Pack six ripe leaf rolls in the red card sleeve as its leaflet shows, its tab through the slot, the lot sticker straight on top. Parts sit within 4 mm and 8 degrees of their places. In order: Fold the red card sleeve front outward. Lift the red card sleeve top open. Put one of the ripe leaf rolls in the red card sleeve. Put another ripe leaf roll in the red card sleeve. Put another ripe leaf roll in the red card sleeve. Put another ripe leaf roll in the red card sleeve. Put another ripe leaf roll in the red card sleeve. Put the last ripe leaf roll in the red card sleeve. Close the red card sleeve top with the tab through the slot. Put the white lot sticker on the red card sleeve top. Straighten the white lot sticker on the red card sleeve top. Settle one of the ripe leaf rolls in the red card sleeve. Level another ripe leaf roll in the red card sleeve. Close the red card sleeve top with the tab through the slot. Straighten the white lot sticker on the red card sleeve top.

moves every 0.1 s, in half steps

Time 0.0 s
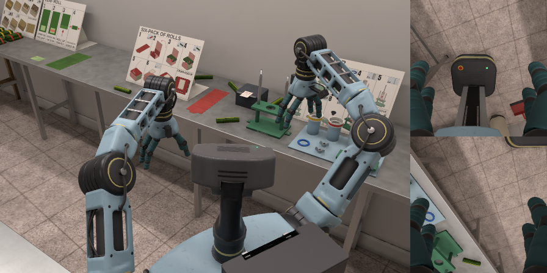C533 R572645500500600500413500451112t519434631i519566631m481566631r481434631e600621436 L469664474500600500587500550112t519566631i519434631m481434631r481566631e448625402

R499498497 L499500497
R499496497 L499496497
R499488497e499490502 L499488497e501492503
R499476496e499478502 L499476496e501478503
R499462496e500464500 L499464496e500464500
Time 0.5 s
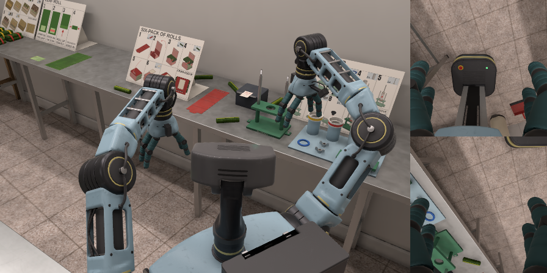C533 R572643500500600500413500451112t519434631i519566631m481566631r481434631e600620436 L469662474500600500587500549112t519566631i519434631m481434631r481566631e449624402

R499450496e499454502 L499452496e501456503
R499440497e495446503 L499440497e505450504
R499432497e492440504 L499432497e507448504
R499434497e495440503 L499436497e505446504
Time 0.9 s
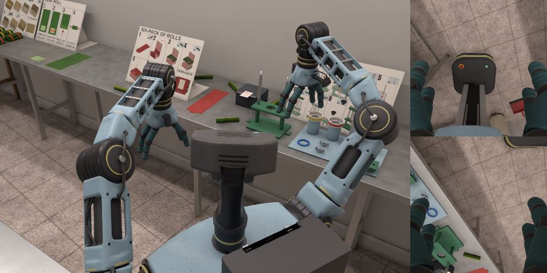C533 R572634500500600500413500451112t519434631i519566631m481566631r481434631e599611436 L469653474500600500587500549112t519566631i519434631m481434631r481566631e449616402

R499436496e497442501 L499438496e503446503
R499440496e497444501 L501440496e503446503
R499444497e499444502 L501444496e501446503
R499444497e499444502 L499444497e501446503
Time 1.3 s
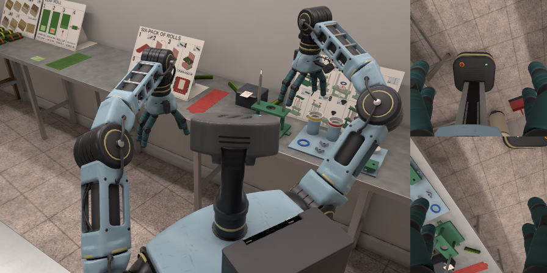C533 R572624500500600500413500451112t519434631i519566631m481566631r481434631e599602436 L469643474500600500587500549112t519566631i519434631m481434631r481566631e449607402

R499444497e499444502 L499444497e501446503
R499440496e499444502 L499442497e501446503
R499440496e497442501 L499440496e503446503
R499442496e499444502 L499444496e501446503
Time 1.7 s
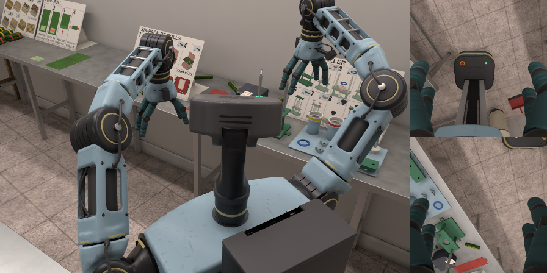C533 R572615500500600500413500451112t519434631i519566631m481566631r481434631e599592436 L469634474500600500587500549112t519566631i519434631m481434631r481566631e449597402

R499444497e499444502 L499444496e501446503
R499444497e499444502 L499444497e501446503
R499440497e499444502 L499442497e501446503
R499442496e499444502 L499444496e501444503
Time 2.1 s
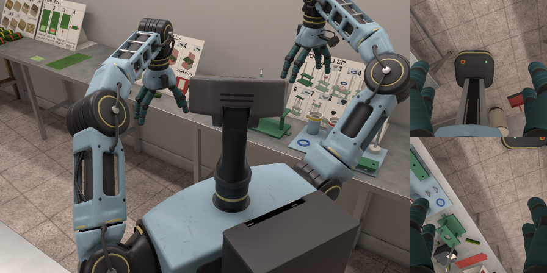C533 R572606500500600500413500451112t519434631i519566631m481566631r481434631e599583436 L469625474500600500587500549112t519566631i519434631m481434631r481566631e449588402

R499442496e499444502 L499444496e501446503
R499444496e499444502 L499444496e501446503
R499442497e499444502 L499442496e501446503
R499444497e499444502 L499444497e501446503
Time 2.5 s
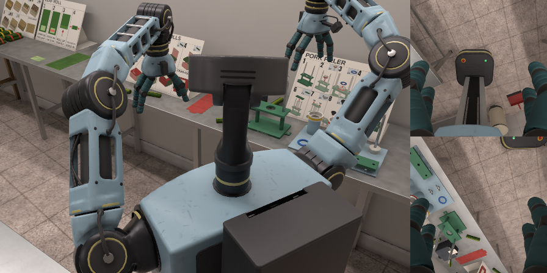C533 R572597500500600500413500451112t519434631i519566631m481566631r481434631e599574436 L469616474500600500587500549112t519566631i519434631m481434631r481566631e449579402

R499450497e504446501 L499450497e499444502
R499460496e506454502 L499460496e497450501
R501472496e504468501 L499474496e497466501
hold
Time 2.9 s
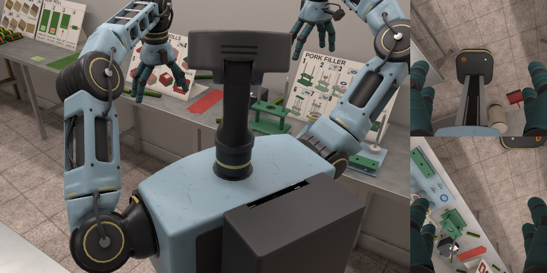C533 R572590500500600500413500451112t519434631i519566631m481566631r481434631e600566436 L469609474500600500587500550112t519566631i519434631m481434631r481566631e448570402

hold
hold
hold
hold
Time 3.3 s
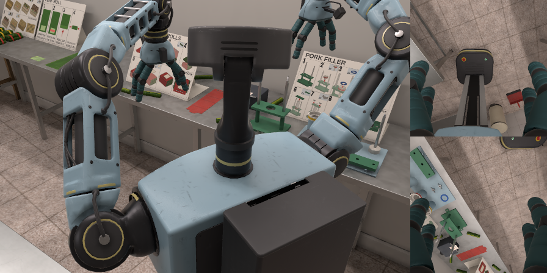C533 R572590500500600500413500451112t519434631i519566631m481566631r481434631e600566436 L469609474500600500587500549112t519566631i519434631m481434631r481566631e448570402

hold
R499498497502500501500
R498502499503498505500
R499508504506494515500
R499514508509490524500e530522493
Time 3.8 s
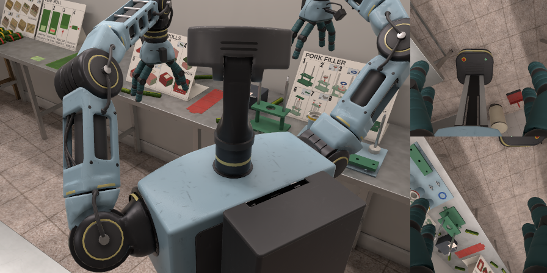C533 R572590500496600501414497449112t519434631i519566631m481566631r481434631e601566435 L469608474500600500587500549112t519566631i519434631m481434631r481566631e448570402

R499522515513486536500e540530488
R494524519518482546500e547540486
R482528523523478556500e557554488 L499498496
R467526529528474567500e562568491
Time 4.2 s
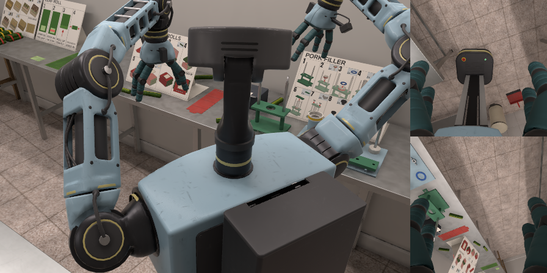C533 R570595504469595509423481439112t519434631i519566631m481566631r481434631e609572433 L469608474500600500587500549112t519566631i519434631m481434631r481566631e448570402

R449522533534472575500e565584496
R427510534541470584500e562598504
R402494532545468591500e554610516
R377472526549468599500e541618529
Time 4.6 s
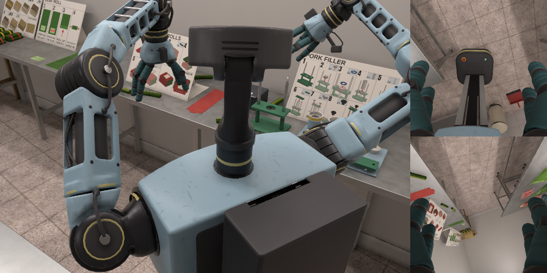C533 R557596511428567519448466422112t519434631i519566631m481566631r481434631e619587433 L469608474500600500587500549112t519566631i519434631m481434631r481566631e448570402

R353448516550468601500e525624544
R336426499548468603500e504618563
R325432468538464593500e488606572
R333476433521456570500e479582567
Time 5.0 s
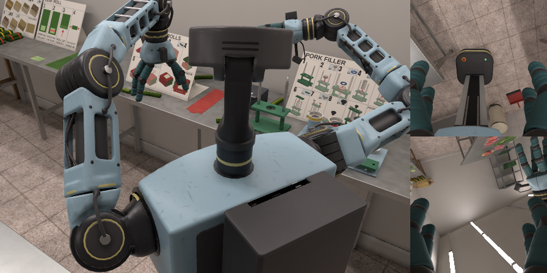C533 R531586510402516513483468407112t519434631i519566631m481566631r481434631e621606442 L469608474500600500587500549112t519566631i519434631m481434631r481566631e448570402

R342562417499452540500
R337692428473464510500
R326826439448486486500e461564559
R326894420435506474500e452576560
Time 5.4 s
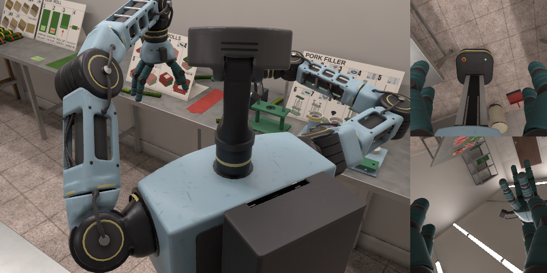C533 R503617500401508494501454411112t519434631i519566631m481566631r481434631e616616451 L469608474500600500587500549112t519566631i519434631m481434631r481566631e448570402

R342870385436516470500e442570560
R363790361447518469500e433560560
R384698364460516468500e423530565
R400628384475512462500e414502568
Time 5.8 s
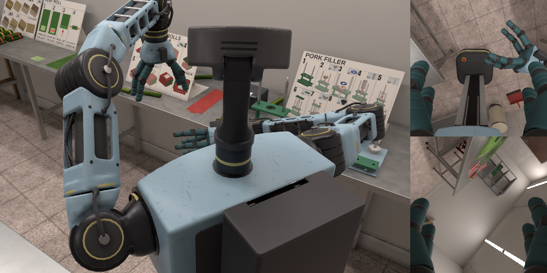C533 R480662481402521499486431429112t519434631i519566631m481566631r481434631e606627461 L469608474500600500587500549112t519566631i519434631m481434631r481566631e448570402

R419584409482510454500e409468569
R440556423481510443500e409442564
R465542423476512433500
R495538410473512423500
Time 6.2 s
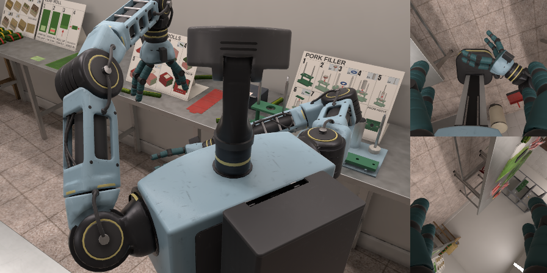C533 R470672468413548500461430440112t519434631i519566631m481566631r481434631e592621471 L469608474500600500587500549112t519566631i519434631m481434631r481566631e449570402

R529536402476512416500
R561536400480512411500
R591534406486508409500
R610530417492504411500e440422503
